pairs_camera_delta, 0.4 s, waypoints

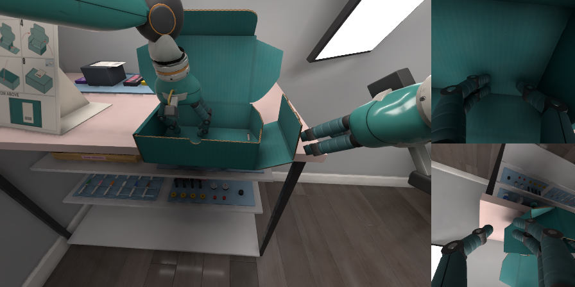R 190 -11 289, -7 15 99, -95 29 -11, 32, tips 0 -26 145, 12 25 146, -12 23 146. L -68 -38 415, 5 61 79, -100 -1 8, 43, tips 0 31 146, 12 -29 147, -12 -29 147. Base. Head 0 38. Camera 1047, 0 -79 -61

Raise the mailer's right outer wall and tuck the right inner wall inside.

R: position x=-51 y=-34 z=-9 rotation rx=-8.2 ry=-2.5 rz=-4.4 grip=+2 thumb thumb_x=+0 thumb_y=+1 thumb_z=+0 index index_x=+0 index_y=+0 index_z=+1 middle middle_x=+0 middle_y=+3 middle_z=+0 | L: position x=-1 y=+14 z=+9 rotation rx=-0.3 ry=-0.7 rz=+0.7 grip=+16 thumb thumb_x=+0 thumb_y=+4 thumb_z=+1 index index_x=+0 index_y=-25 index_z=+3 middle middle_x=+0 middle_y=+0 middle_z=+0 | base forward=+0 left=+0 turn_left=+0.0
